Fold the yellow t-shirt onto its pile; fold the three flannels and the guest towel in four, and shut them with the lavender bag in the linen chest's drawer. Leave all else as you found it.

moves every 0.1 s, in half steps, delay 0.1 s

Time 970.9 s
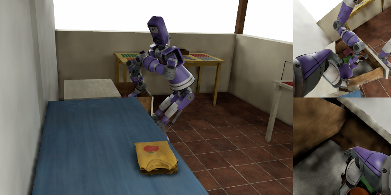C519 R477730858500600501406500466096t515474615i521621614m504622616r487622612e470646925 L488651815500600500541500409046t515483624i521422625m504422625r488423622e551619746

R495456504500494500500e483468511
R492446509500490500500e481458521
R488442514500486500500e482450531
R487448516500482500500t500502502i500497502m500497502r500497502e484448535
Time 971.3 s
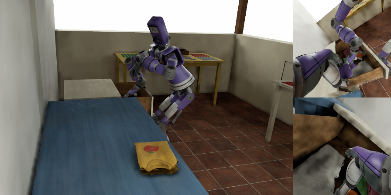C519 R475719859500600500408500460096t515474615i521621614m504622616r487622612e466637929 L488651815500600500541500409046t515483624i521422625m504422625r488423622e551619746

R487458516500478500500t500508505i500491506m500491506r500491506e488450536
R487466516500478500500t500512507i500488508m500488508r500488508e493456536
R486472514500478500500i500488507m500488507r500488507e501468542
R486476514500476500500i500494504m500495503r500494503e507476550
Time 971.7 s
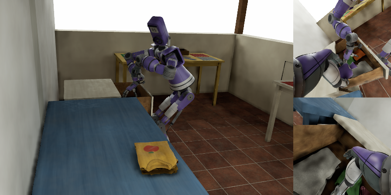C519 R473712862499600500415500448096t514483620i521612621m504612622r487612619e465630935 L488651815500600500541500409046t515483624i521422625m504422625r488423622e551619746

R486476514499474502500t501502502i500494503m500495502r500495501e508474549
R486478514499472502500t501503502m500496501e512476551
R486480514499470502500e515478553
R486482514497470501500t500505502m500499501e515474546
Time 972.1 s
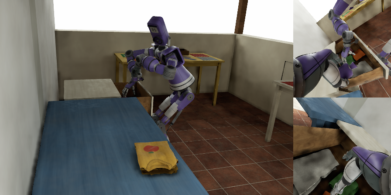C519 R470707865498600500427499432096t515487623i521605625m504605625r487605621e467624945 L488651815500600500541500409046t515483624i521422625m504422625r488423622e551619746

R487484516497470501500t500502501m500499500e516476542
R486484514496470502500e517478543 Li499506500
R486486514496470502500e514476536
R486486514497468501500m500501500e513476528
